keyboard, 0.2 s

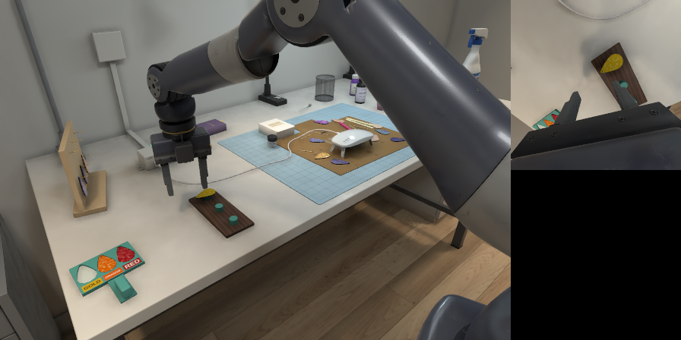R -158 372 607, 0 100 0, 94 0 35, 62. Base. Camera 1193, -2 49 87, 100 3 0

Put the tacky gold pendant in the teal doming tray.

> d18 f5 w23 q12
